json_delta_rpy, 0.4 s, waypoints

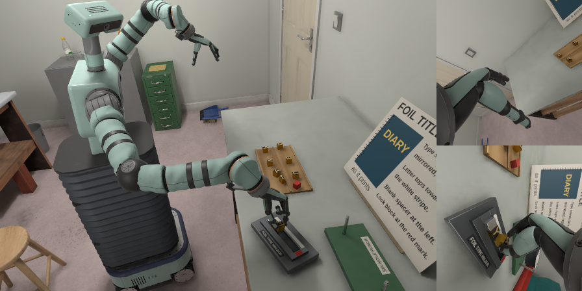R 477 -700 914, -5 -57 -82, 97 18 -19, 8, tips 13 25 104, 13 54 105, 5 37 53. L 465 -53 1191, 0 0 -100, -100 0 0, 81, tips 13 10 103, 18 -89 104, 3 -90 105. Base. Camera 219 -1188 1554, 18 81 -56, 95 -28 -10

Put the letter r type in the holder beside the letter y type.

{"right": {"position": {"x": 0.7, "y": 0.4, "z": -9.2}, "rotation": {"roll": -0.1, "pitch": 0.0, "yaw": 0.0}, "grip": 0.00, "thumb": {"thumb_x": 1.2, "thumb_y": 8.8, "thumb_z": -2.2}, "index": {"index_x": 1.1, "index_y": -8.2, "index_z": -2.1}, "middle": {"middle_x": 0.0, "middle_y": 0.0, "middle_z": -0.1}}, "left": {"position": {"x": 0.1, "y": 0.2, "z": 0.0}}}
